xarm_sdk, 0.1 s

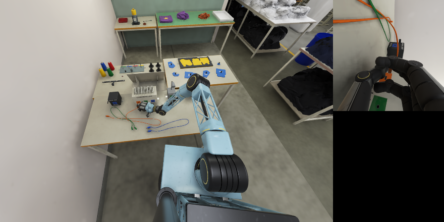R 644 563 66, 19 96 -22, 5 21 98, 5, tips 0 -9 179, 30 -18 147, 0 19 178, -30 -22 139. Base. Camera 9 210 1045, 53 5 -85, 9 -100 0
arm.set_servo_cartesian([643.8, 563.1, 66.0, 102.7, -0.1, 168.5])
arm.set_gripper_position(25)
arm.move_thumb(0.0, -9.3, 179.3)
arm.move_index(30.3, -18.5, 147.5)
arm.move_middle(0.0, 18.5, 178.2)
arm.move_ring(-30.3, -22.0, 138.6)
base.move(0.0, 0.0, 0.0)

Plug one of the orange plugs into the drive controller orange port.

arm.set_servo_cartesian([641.9, 563.0, 66.3, 103.1, -1.5, 168.0])
arm.set_gripper_position(0)
arm.move_thumb(0.0, 1.9, 174.9)
arm.move_index(30.3, -17.9, 147.9)
arm.move_middle(0.0, 4.0, 172.5)
arm.move_ring(-30.3, -21.8, 138.9)
base.move(0.1, 0.0, 0.0)
